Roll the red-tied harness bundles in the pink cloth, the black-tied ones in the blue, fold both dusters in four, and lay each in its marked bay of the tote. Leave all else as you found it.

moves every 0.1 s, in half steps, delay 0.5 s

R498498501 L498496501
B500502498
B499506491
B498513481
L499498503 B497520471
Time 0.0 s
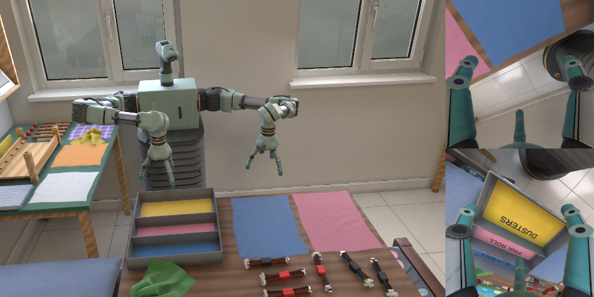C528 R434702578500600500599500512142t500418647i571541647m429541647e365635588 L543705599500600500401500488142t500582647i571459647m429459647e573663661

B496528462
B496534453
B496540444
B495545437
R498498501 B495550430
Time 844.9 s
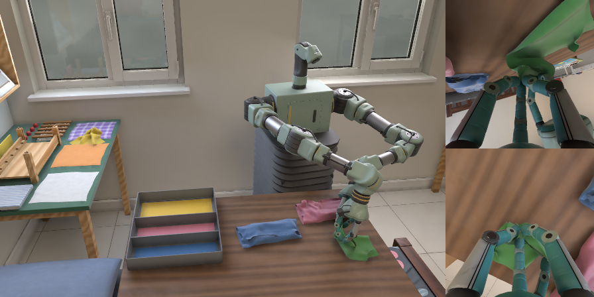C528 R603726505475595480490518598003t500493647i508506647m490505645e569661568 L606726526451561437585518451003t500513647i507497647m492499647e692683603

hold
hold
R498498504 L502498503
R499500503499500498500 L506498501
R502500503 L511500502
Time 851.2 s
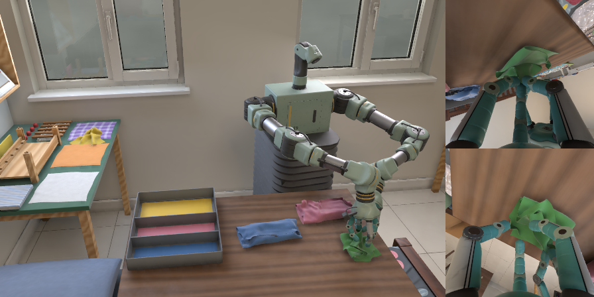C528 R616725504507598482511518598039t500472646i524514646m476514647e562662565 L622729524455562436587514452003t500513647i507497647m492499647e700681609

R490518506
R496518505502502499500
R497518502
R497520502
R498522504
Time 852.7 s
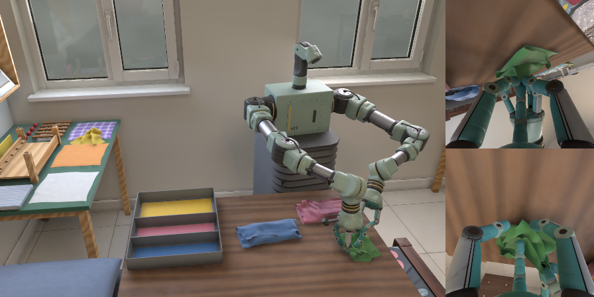C528 R607735506506599491536506593040t500472646i524514646m475514647e554668563 L622730524455562436587514452003t500513647i507497647m492499647e700681609

Rt500504500i496498500m504498500
Rt500504500i496498500m505497500
Rt500504500i496498500m505497500
Rt500504500i496498500m504497500
Rt500504500i496498500m505497500
Rt500504501i496497500m505497500
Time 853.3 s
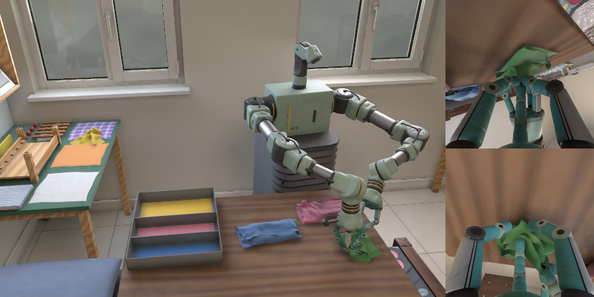C528 R607735506506599491536506593030t500477646i520512647m480512647e554668563 L622730524455562436587514452003t500513647i507497647m492499647e700681609

Rt500504501i496497500m505497500
Rt500505500i496497500m505497500
Rt500506500i495498500m505497500
Rt500506500i495498500m505497500
Rt500505500i495498500m506497500
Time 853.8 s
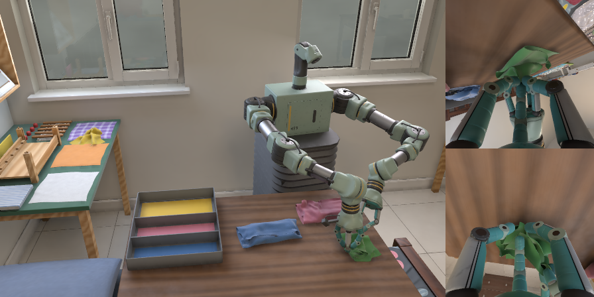C528 R607735506506599491536506593015t500483647i514508647m487507647e555668563 L622729524455562436587514452003t500513647i507497647m492499647e700681609

Rt500506499i495497499m506497499
Rt500506500i495497500m506497499
Rt500506499i495497499m506496498
Rt500507499i494497499m506496498
Ri493496499
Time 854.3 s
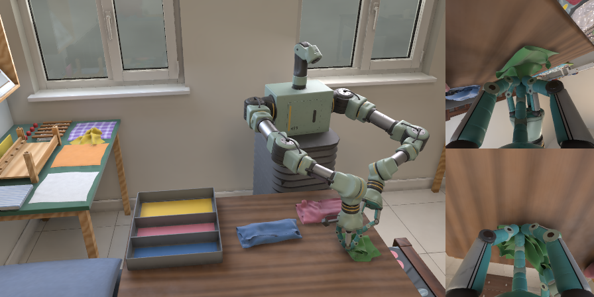C528 R607735506506599491536506593001t500491647i508505647m493504648e555668563 L622729524455562436587514452003t500513647i507497647m492499647e700681609

Rt500513493i486491491m516490490
Rt500522486i474485480m527483479
Rt500529480i467480469m535479468
hold
hold
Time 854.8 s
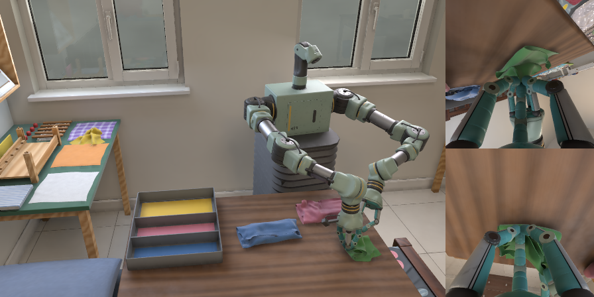C528 R607735506506599491536506593000t500493649i507504649m494504649e555668563 L622730524455562436587514452003t500513647i507497647m492499647e700681609

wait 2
R499492503
R502488503
R504478502497500499500
R507472503
R508466502496500500500
R508466502
R508470502496500500500
R506476501
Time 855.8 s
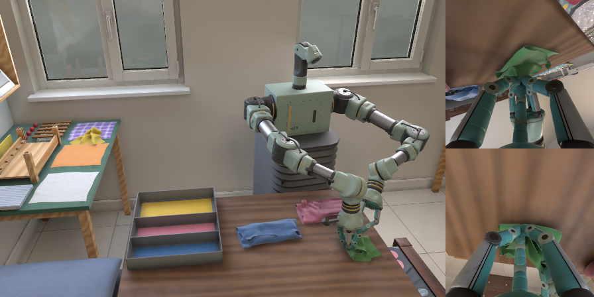C528 R607734506506599491536506593000t500495648i505503648m495504649e555667563 L622730524455562436587514452003t500513647i507497647m492499647e700681609

hold
hold
R498494504
hold
Rt500501499i499499499m501499498
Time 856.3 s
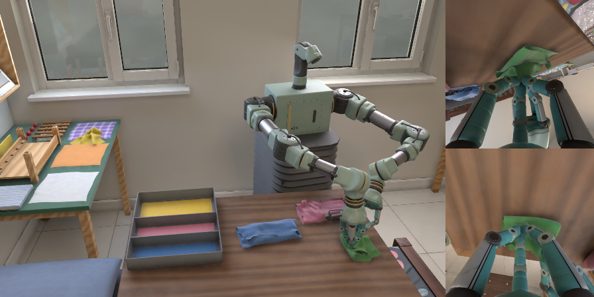C528 R609729506506599488536509593000t500495648i505503648m495504649e556664563 L622729524455562436587514452003t500513647i507497647m492499647e700681609

Rt500500499
Ri499498498m501499498
Rt500502498
Rt500504498i496496497m505497497
Rt500505497i494496496m506497496
Rm506496496
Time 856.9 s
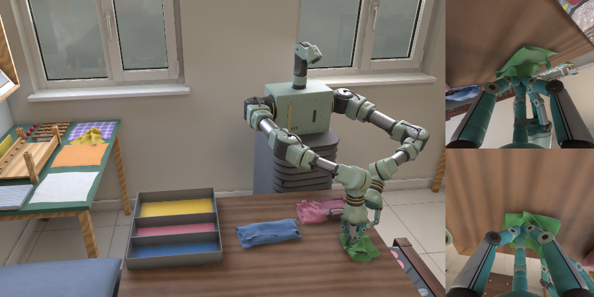C528 R610728506506599488536509593000t500493648i507504649m494505649e556664563 L622729524455562436587514452003t500513647i507497647m492499647e700681609

Rt500505497i494496496m506496496
hold
R492506505502500499500
R478524510
R472536511504500500500
R472540508504500500500
R483532506
R492522505503500501500
R498512504t500511495i488493493m515492493
R500506504500500500500t500520489i477486484m525485483
